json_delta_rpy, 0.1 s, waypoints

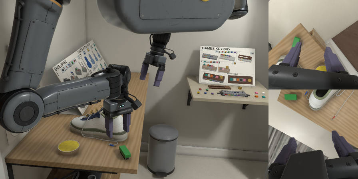R 376 -194 270, -4 26 -96, 99 16 0, 94. L 159 53 180, -1 0 -100, -15 99 0, 60. Base. Camera -574 362 648, 83 -42 -36, -44 -90 3

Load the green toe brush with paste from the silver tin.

{"right": {"position": {"x": -0.5, "y": 0.1, "z": -0.2}}, "left": {"position": {"x": -1.1, "y": 0.3, "z": 0.1}, "rotation": {"roll": 0.1, "pitch": -0.1, "yaw": -0.3}}, "base": {"forward": 50.8, "left": 8.3, "turn_left": 5.0}}
